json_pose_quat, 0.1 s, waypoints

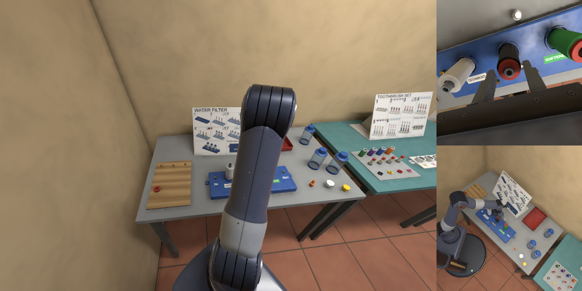R 315 -371 135, 0 0 -100, -53 -85 0, 47. Base. Camera 6 100 731, 58 -46 -67, -63 -78 0
{"arm": {"position": [0.315, -0.371, 0.135], "rotation": [0.000, 0.961, -0.278, -0.002], "gripper": 0.047}, "base": [0.000, 0.000, 0.000]}

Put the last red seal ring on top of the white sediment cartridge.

{"arm": {"position": [0.315, -0.371, 0.150]}, "base": [0.000, -0.001, 0.000]}
